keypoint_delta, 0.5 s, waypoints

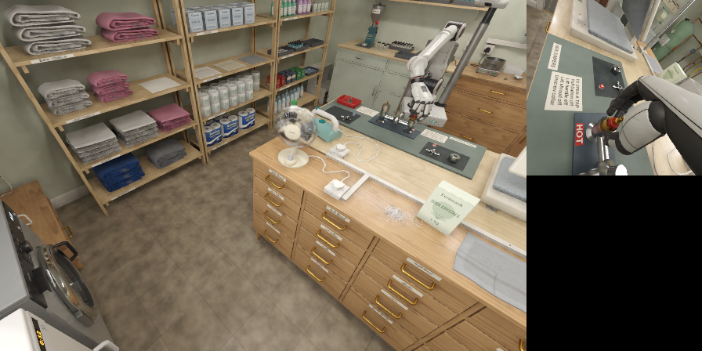R 939 679 1326, -2 100 0, 24 0 -97, 34, tips 22 39 176, 34 94 178, 9 95 178, -14 57 94, -30 55 85. Base. Camera 1662, 2 66 75, 100 -2 0

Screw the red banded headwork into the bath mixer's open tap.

R497500501467501469539501528t500501500i500499500m500500500r500500500l500500500 B500500500
